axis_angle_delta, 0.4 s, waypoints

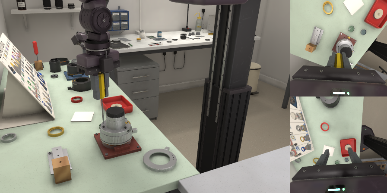R 386 -199 181, 0 0 -100, -100 1 0, 62. L 446 98 179, 0 0 -100, -93 -37 1, 20. Base. Camera 611 774 471, -38 -84 -40, -91 41 1

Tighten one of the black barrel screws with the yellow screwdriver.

right position: 0.0 0.0 0.0; rotation: -0.99 -0.17 -0.01 0.1
left position: 0.3 0.2 -0.1; rotation: 0.01 0.00 1.00 54.6; gripper: 0.0
base: 0.0 0.0 0.0
